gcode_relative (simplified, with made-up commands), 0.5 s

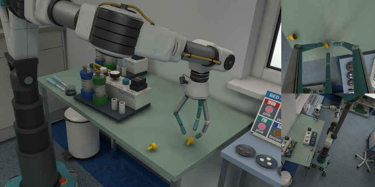R 411 -552 849, 0 0 -100, 82 -58 0, 40, tips 0 -27 199, 23 13 199, -23 13 199. Base. Camera -241 -1096 1394, 55 72 -44, 80 -59 3

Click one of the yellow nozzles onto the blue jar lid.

G91 G1 X2.2 Y1.8 Z-24.2 A0.0 B0.0 C0.0 S39.8
